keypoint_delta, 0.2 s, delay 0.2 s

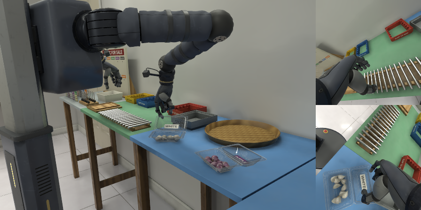R 23 275 1023, 25 88 -39, -48 47 75, 39, tips 15 10 115, 15 84 116, 7 44 74, -10 40 66, -22 39 60. L -245 167 1283, 0 100 0, -65 0 -76, 60, tips 15 -10 124, 21 -84 125, 4 -84 125, -12 -85 122, -27 -87 109. Camera 352, -1 22 98, 100 5 0

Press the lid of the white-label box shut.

R495476481516505520507499504t500500500i500499500m500500499r500500500l500500500 L500500500t500500500i500500500m500500500r500500500
